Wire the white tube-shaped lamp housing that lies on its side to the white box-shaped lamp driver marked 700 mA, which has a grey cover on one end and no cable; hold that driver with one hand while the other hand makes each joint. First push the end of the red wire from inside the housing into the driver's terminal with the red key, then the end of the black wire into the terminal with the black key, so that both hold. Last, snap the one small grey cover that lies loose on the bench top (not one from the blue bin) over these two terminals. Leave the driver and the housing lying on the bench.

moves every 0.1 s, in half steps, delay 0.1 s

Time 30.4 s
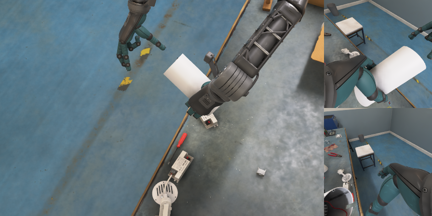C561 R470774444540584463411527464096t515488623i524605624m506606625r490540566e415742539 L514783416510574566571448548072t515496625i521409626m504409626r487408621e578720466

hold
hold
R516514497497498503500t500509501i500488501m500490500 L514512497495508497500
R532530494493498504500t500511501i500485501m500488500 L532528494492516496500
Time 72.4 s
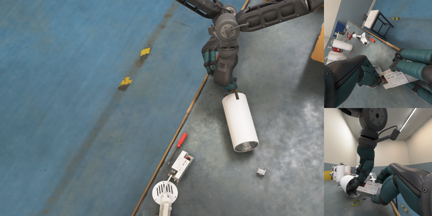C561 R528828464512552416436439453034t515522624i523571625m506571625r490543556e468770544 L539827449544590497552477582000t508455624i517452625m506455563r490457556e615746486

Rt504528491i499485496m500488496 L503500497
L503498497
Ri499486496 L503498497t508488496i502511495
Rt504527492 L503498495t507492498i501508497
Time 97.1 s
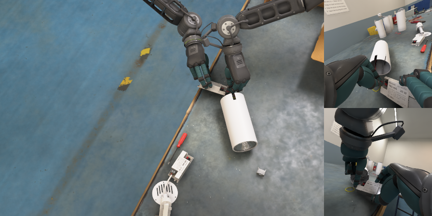C561 R519832457532568434483435426034t515522624i523571625m507571625r490543556e443779559 L537834449485597480451510587000t511456624i517449625m506455563r490457556e616763503

hold
hold
hold
L499500498
L500502494
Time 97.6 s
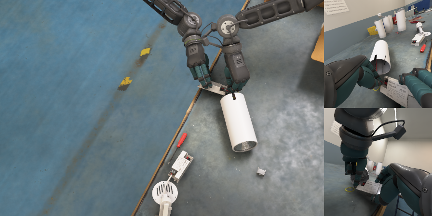C561 R519832457532568434483435426034t515522624i523571625m507571625r490543556e443779559 L537834449485597480451510587000t511456624i517449625m506455563r490457556e616764503

hold
hold
L500500500
hold
hold
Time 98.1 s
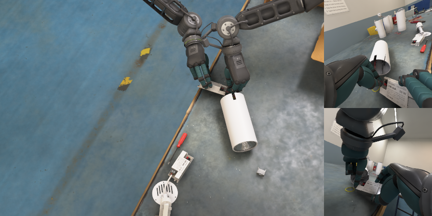C561 R519832457532568434483435426034t515522624i523571625m507571625r490543556e443779559 L537835449485597480451510587000t511456624i517449625m506455563r490457556e616764503

L497500499
L494500500
hold
hold
hold
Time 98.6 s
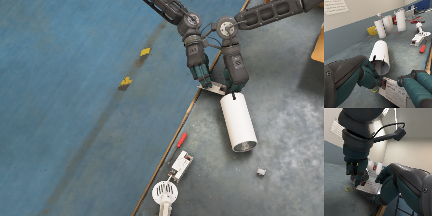C561 R519832457532568434483436426034t515522624i523571625m507571625r490543556e443779559 L536835448485597480451510587000t511455623i517449625m506455563r490457556e615764503

L500502500
L499502498
L498502501
L496500501e497496492
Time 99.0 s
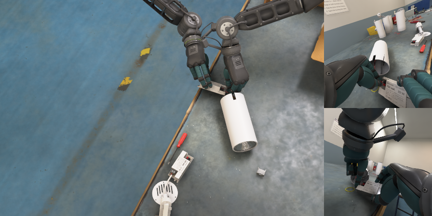C561 R519832457533568434483436426034t515522624i523571625m507571625r490543556e443779559 L536835448485597480451510587000t510456623i517449625m506455563r490457556e615764503

Le497496492
hold
L498500501
hold
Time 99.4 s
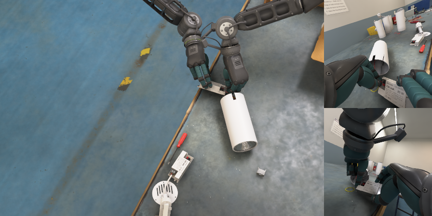C561 R519832457532568434483436426034t515522624i523571625m507571625r490543556e443779559 L536835448485597480451510587000t510456623i517449625m506455563r490457556e615764502

hold
L499496503t506488496i502513495
L499494504t506486495i503516494
R504500499 L497496505t507483493i504518492
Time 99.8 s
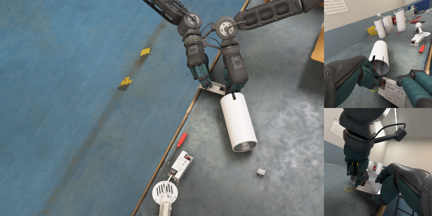C561 R519832457532568434483436426034t515522624i523571625m507571625r490543556e443779559 L536834449485597480451510587000t510456623i517449625m506455563r490457556e615763502

R508500497 L496498506t507481492i504520491
R509500497 L491498505t507478490i504522489
R512502498t504529491m499487495 L491500505
L493500504t508481492
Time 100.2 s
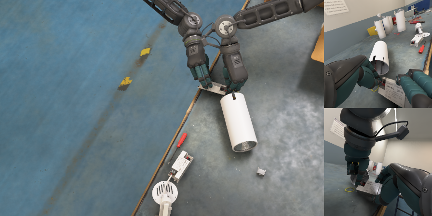C561 R519832457532568434483435426034t513522624i523571625m506571625r490543556e444779559 L535834449485597480451510586000t509451622i518451625m506455563r490457556e615764502

hold
R506500500t506530490m500486495 L497502503
R504500501 L499502503
Rt506531490 L499502503
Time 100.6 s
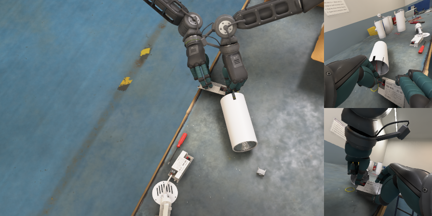C561 R519832457532568434483436426034t514522624i523571625m506571625r490543556e444779559 L535834449485597480451510586000t509448621i518454624m506455563r490457556e615764502

Rm499486495 Li503516492
hold
hold
L503504501t508493499i502510495m500500498r500499498
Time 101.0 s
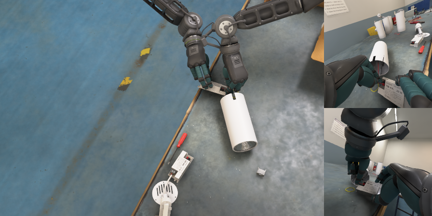C561 R519832457532568434483436425034t515522624i523571625m506571625r490543556e444779559 L536834449485597480451510587000t508447620i518456623m506454563r490457556e615764502

L506504498t507500502i500503499
L506504500m500500499r500499499
Li501503499m500501500
Lt508497500i501504498r500500501
